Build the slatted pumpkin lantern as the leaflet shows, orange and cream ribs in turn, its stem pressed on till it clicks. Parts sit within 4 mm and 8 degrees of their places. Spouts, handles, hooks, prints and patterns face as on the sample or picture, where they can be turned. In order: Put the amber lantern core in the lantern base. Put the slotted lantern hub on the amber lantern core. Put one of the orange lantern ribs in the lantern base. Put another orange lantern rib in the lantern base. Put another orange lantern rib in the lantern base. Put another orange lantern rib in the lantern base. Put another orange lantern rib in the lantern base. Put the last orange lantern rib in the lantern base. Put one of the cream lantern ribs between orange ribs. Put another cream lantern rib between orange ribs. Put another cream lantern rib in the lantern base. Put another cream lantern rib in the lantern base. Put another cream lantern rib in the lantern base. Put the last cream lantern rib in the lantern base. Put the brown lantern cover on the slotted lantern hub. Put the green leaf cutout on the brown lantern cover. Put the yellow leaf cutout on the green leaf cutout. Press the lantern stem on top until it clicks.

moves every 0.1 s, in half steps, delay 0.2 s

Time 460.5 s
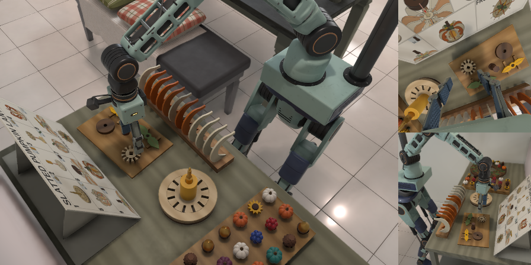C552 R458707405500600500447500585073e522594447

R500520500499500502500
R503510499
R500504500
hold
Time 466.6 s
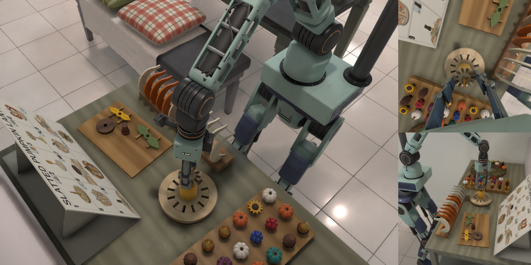C552 R501698373500600500520500598058e547580430

hold
hold
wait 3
R499478502
R498454504500498500460
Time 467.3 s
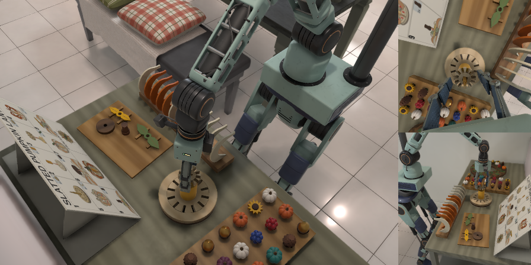C552 R501698373500600500520500598074e547580430

R500432513500494500460
R500426527500488500460
R501434545500478500460
R499450562500470500460
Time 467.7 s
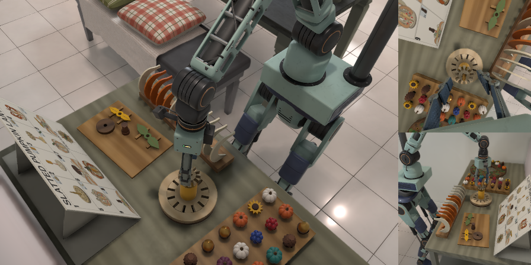C552 R501689374500600499518501598068e550577434

R498468570500466500500
R499482571501466498500
R499492571503464499500
R499498571502464501500
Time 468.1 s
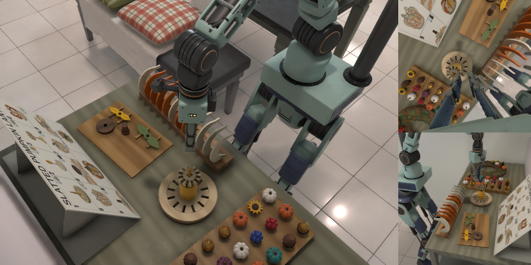C552 R500678386499600499497501600016e556570444

R499502571502464501500
R499502571500466500500
R499504571500466500500
R499508571502464501500
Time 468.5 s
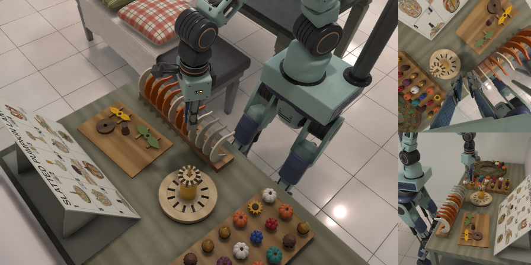C552 R500677402499600499470500595016e561566452

R499518571503464499500
R499530568501466498500
R500542555500472500500
R501550540502480501500
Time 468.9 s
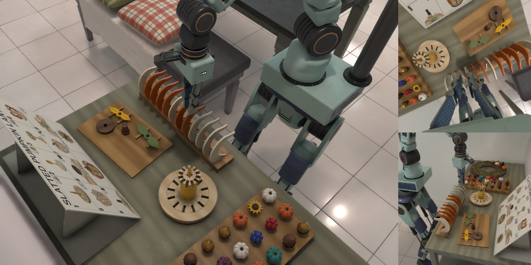C552 R500679417499600499446500584016e565564457

R501542521502490501500
R499530506
R499518502
R500510500
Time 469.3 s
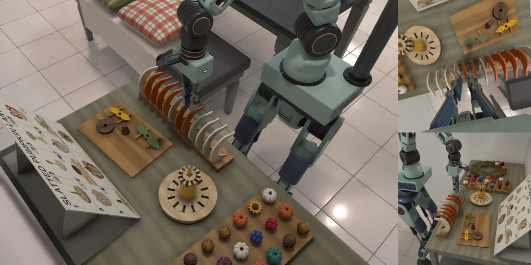C552 R500688427500600499434500575016e562565459

hold
hold
hold
R502516501
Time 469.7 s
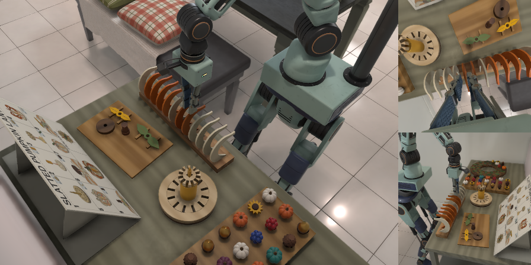C552 R500691427499600499434500575016e561566458

R503530499
R501538498
R500538500
R500530500
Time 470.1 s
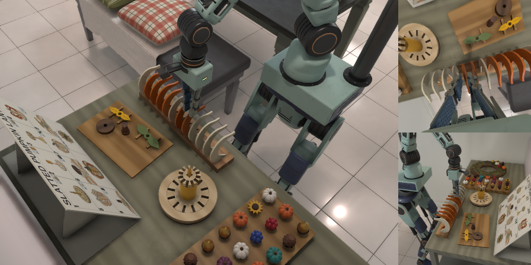C552 R500695427499600499434500575016e559566458

R500520500
hold
hold
R500500500500500500484
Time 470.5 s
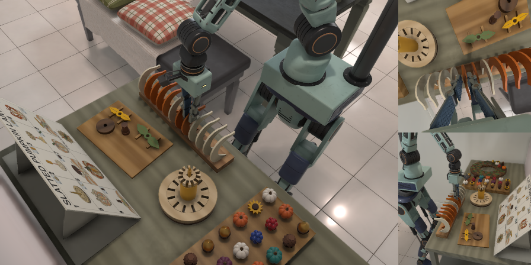C552 R500701427499600500434500575016e555568456

hold
R500500500
hold
hold
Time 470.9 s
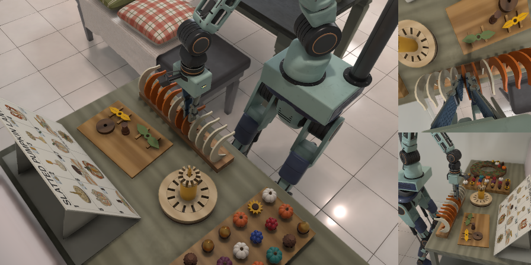C552 R500701427499600500434500575005e554568456

hold
hold
hold
R500476500
R500450500
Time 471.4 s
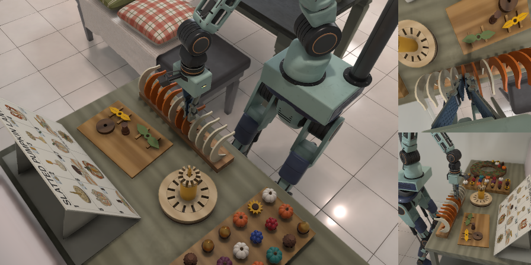C552 R500701427499600500434500575004e554568456

R500422496500498500500
R501404489500496500500
R499396479500494500500
R499400469501492498500
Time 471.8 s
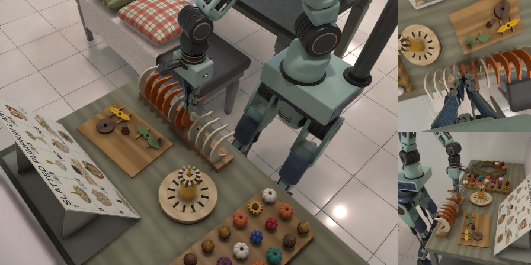C552 R500688426499600499433500574004e561566458

R496406454501488498500
R495416440501486498500
R495428422500482500500
R497444410500476500500
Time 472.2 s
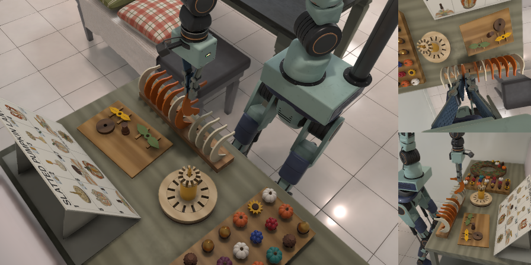C552 R500667418499600500428500569004e570563459

R494464402500474500500
R492480396498474499500e447518472
R494490393498474499500
R494496393498474499500
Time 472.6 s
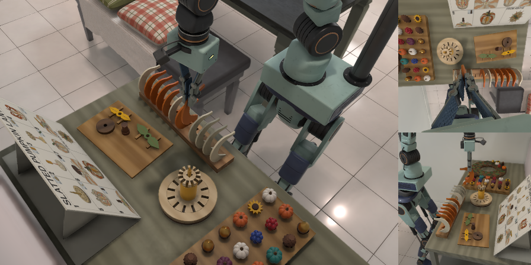C552 R499656398499600500417499556004e566565455

R495502389497472501500
R494510393499472502500
R494522397497474501500
R494536402497476501500
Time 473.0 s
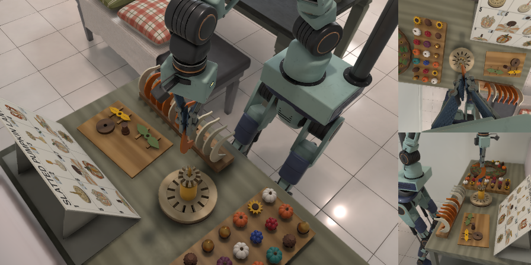C552 R498655375500600500407500538004e553571445

R495560422497480501500
R497580445497486501500
R498596472497492501500
R499600493
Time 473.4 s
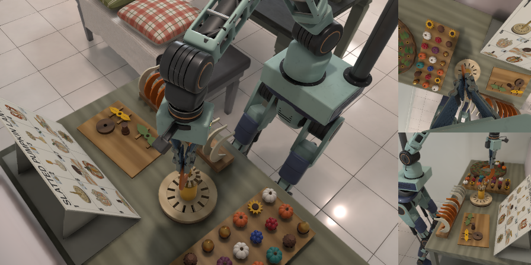C552 R497665356500600499402500522004e544581431

R499598502
R499588502
R499566502
R501538503
